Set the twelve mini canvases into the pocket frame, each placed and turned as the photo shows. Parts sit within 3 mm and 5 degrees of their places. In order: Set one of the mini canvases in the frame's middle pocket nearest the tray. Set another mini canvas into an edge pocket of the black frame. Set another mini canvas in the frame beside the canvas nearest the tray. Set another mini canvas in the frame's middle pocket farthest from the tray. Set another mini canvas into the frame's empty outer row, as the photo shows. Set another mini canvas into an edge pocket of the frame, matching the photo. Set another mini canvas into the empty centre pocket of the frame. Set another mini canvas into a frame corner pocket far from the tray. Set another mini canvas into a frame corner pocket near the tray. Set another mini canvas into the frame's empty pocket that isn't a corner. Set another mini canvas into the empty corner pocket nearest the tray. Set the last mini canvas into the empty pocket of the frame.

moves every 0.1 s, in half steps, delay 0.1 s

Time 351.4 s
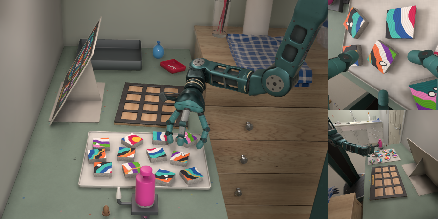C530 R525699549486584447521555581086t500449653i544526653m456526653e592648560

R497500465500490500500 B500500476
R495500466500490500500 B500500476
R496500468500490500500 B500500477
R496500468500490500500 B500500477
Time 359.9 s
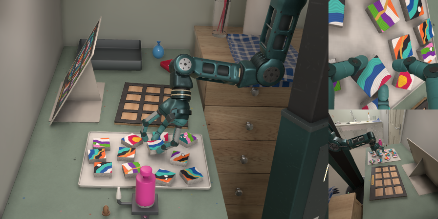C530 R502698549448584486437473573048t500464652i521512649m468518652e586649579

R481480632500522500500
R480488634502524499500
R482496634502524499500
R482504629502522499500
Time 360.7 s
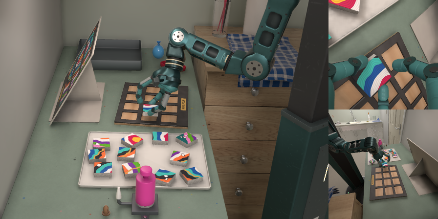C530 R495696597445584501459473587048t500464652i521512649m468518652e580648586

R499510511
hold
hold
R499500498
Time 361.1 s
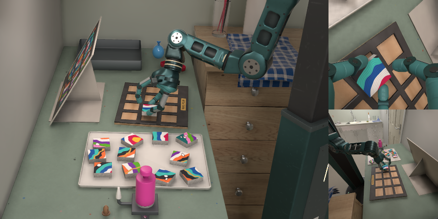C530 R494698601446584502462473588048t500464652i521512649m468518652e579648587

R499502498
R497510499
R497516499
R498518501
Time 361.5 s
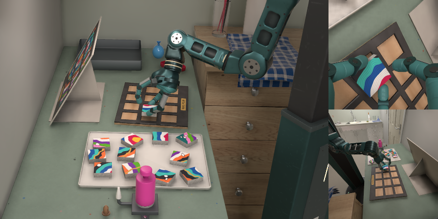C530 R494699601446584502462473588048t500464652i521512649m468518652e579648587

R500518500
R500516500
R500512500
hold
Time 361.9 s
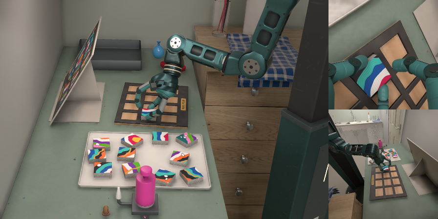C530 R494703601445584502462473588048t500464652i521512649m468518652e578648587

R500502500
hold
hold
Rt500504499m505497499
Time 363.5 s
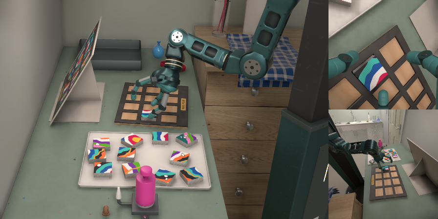C530 R496697598448585499463478590085t500449652i543525652m456526652e579648587

R542486403459522477500
R548490392456524474500
R548494388455524472500
R548500388457524470500
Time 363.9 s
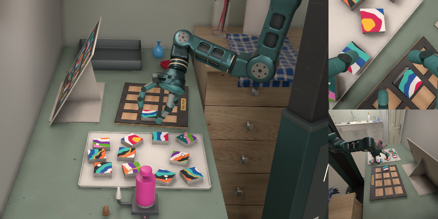C530 R504694578460590483476508597086t500449652i544526652m456526652e585649583

R548506388456526466500
R547510391457526465500
R546514395462524466500
R540518409469520470500
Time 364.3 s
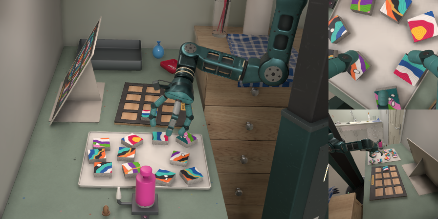C530 R513694558474590464496536593086t500449652i544526652m456526652e593650580

R530520430476514476500
R520522456482510485500
R509518476491506490500
R503512491
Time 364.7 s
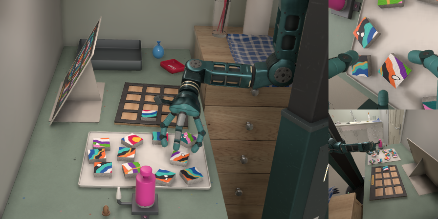C530 R521698539487585449517553583086t500448652i544526652m456526652e597650580

hold
hold
hold
R501508502498500501500t500506500i495497500m505497500
R501518502t500511500i490494500m510494500
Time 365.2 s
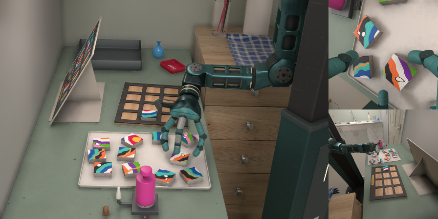C530 R522699538488584448519554582086t500448652i544526652m456526652e597650580

R500524500t500512500i489494500m510494500
R500522500t500512500i490494500m510494500
R500514500t500512500i490494500m510494500
R500508500t500501500i498499500m502499500
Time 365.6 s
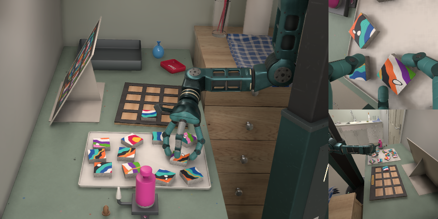C530 R522704538488584447519555582062t500461652i534520652m466520653e597650580

R498504501t500501499i495497499m505497498
R500504500500498500500t500503498i491495497m509495497
Rt500506498i489494497m511494497
R500498500500500500500i490494497m510494497
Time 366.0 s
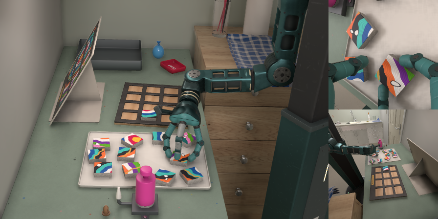C530 R522705538488584447519555582055t500466651i532518652m468518652e596650580

R500488500m510494497
R501478504500502500500
R499468523504510499500
R496466552505520496500
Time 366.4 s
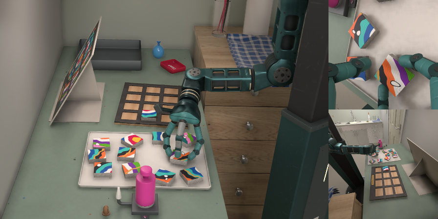C530 R522702538488584447519555582052t500470650i531518652m469518652e597650580

R493468584508534493500
R490474608510544493500
R491480623510552493500
R489484630511554494500
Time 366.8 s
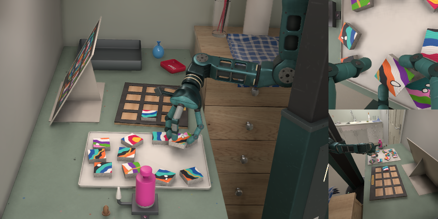C530 R520696554480587455538549578052t500470650i531518652m469518652e602649578

R489490631510556497500
R489492631508556498500
R489496631506556500500
R488498634505558503500
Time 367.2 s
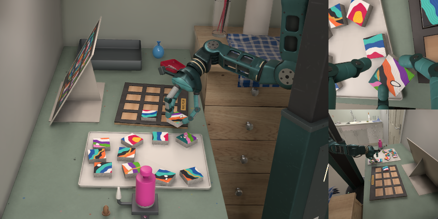C530 R518694581468590469567544560052t500470650i531518652m469518652e604649574

R490502633504558505500
R489504631501556508500
R489506630499554511500
R489510625499552511500
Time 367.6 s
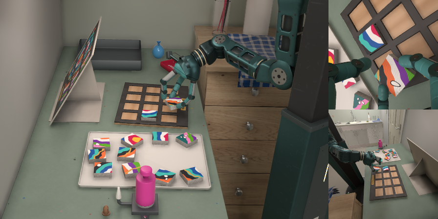C530 R515693608456589485583547530052t500470650i531518652m469518652e600649573

R490514608499544511500
R492518587499536509500
R494518554498524507500
R496516528499512504500
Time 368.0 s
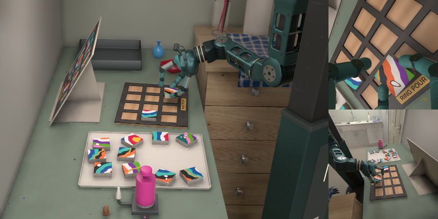C530 R513696631447585499585553502052t500470650i531518652m469518652e595650577

R499510511
hold
hold
hold
hold
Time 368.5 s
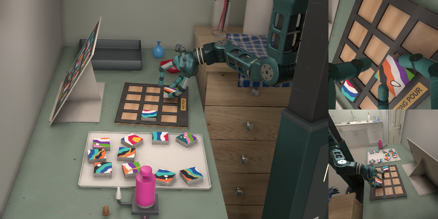C530 R513698635445584502584555497052t500470650i531518652m469518652e594650579

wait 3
R500510500500502500500
R502518499
R502522499
R501520502
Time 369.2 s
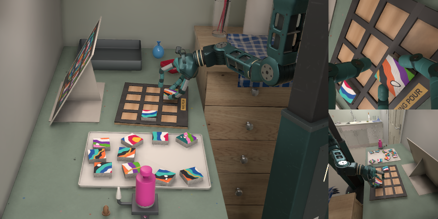C530 R513700635445584502584555497052t500470650i531518652m469518652e594650578

R500516500
R500512500
hold
hold
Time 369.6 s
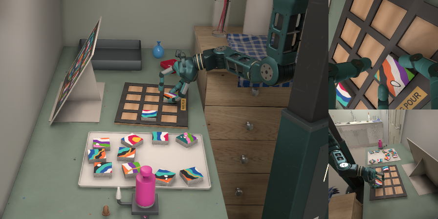C530 R513704635445584502584555497052t500470650i531518652m469518652e594650579

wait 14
Ri491495497m509495497
Rt500493501i498499499m503498499
R500498500t500484502i507504500m493504500
R500496500t500479502i513507500m487507500
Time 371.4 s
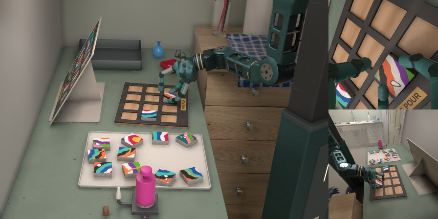C530 R513704635445584502584555497053t500469650i532518652m468518652e594650579

R500492500i513508500m486508500
R500486500i508505500m491505500
R500482500m497502500
R499478498
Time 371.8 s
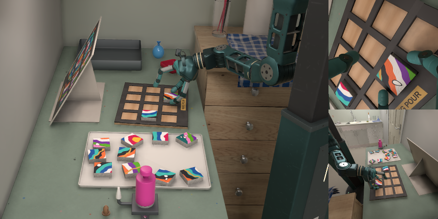C530 R513702635445584502584555497086t500449652i544525652m456526652e594650579

R498478492
R495480483501496497500
R483480459501486496500
R471480434501476496500
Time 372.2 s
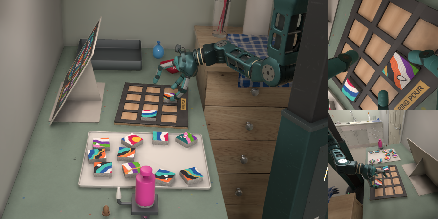C530 R512698633446584502584554497087t500449652i545526652m455526652e595650577

R459482404501466496500
R452486383501458496500
R446490370501454496500
R445494366499454496500
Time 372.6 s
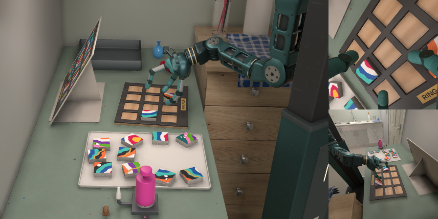C530 R505694615450586491584551517087t500449652i545526652m455526652e596650577

R444498365497452499500
R443502367496452501500
R443508367495452504500
R447514372495456506500
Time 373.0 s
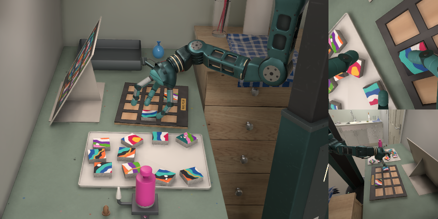C530 R494694587457587475575549543087t500449652i545526652m455526652e592650581

R455518391495462506500
R464518413494470506500
R476518445495480504500
R486516471497488503500
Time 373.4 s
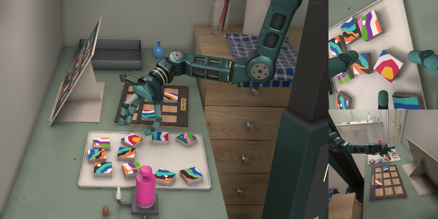C530 R485697564463585462559553561087t500449652i545526652m455526652e581649583

R494510489
hold
hold
hold
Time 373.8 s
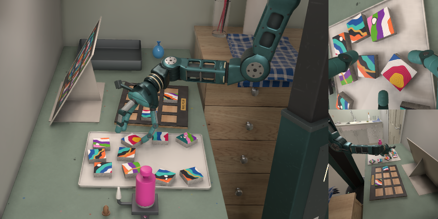C530 R483699560464584459555554563087t500449652i545526652m455526652e578648583

R500510500t500506500i495497500m505497500
R500518500t500511500i490494500m510494500
R501522502t500512500i489494500m510494500
R501522502t500512500i490494500m510494500
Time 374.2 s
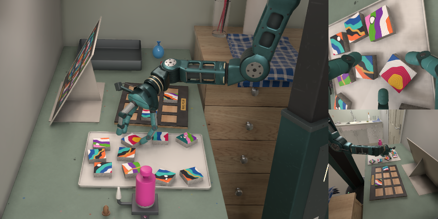C530 R483702559464584459555555563073t500456653i539522652m461522652e577648583

R500516500t500512500i490494500m510494500
R500510500t500504500i497498500m504498500
Rt500501499i496498499m504498499
Rt500503498i492495497m508495497
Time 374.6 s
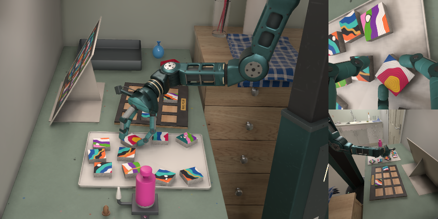C530 R483704560464584459555555563055t500467653i532519653m468519653e576648583

R500502500t500506498i489494497m510494497
R500500500i490494497m510494497
R500488500
R501476502503498501500
